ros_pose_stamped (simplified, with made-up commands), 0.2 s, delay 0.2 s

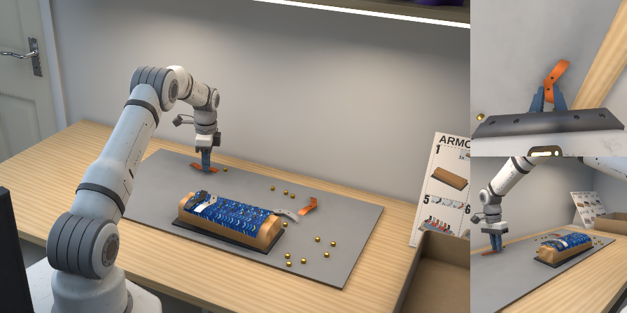R 708 235 29, 0 0 -100, 85 52 0, 17. Camera -480 -769 896, 70 53 -47, 61 -80 1
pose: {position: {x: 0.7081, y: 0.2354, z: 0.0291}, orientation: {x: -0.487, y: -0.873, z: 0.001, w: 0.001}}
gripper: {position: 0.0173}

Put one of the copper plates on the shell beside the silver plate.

pose: {position: {x: 0.7046, y: 0.2316, z: 0.0479}, orientation: {x: -0.476, y: -0.880, z: 0.002, w: 0.001}}
gripper: {position: 0.0080}
